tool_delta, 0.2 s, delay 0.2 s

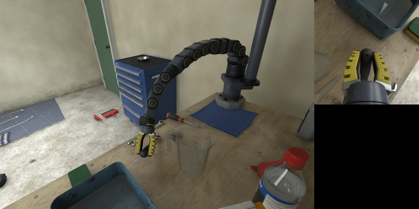R -71 414 404, -19 76 -62, -96 -1 28, 26. Camera 496, -3 49 87, 100 6 0

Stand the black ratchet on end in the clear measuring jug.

R508500383500499500490
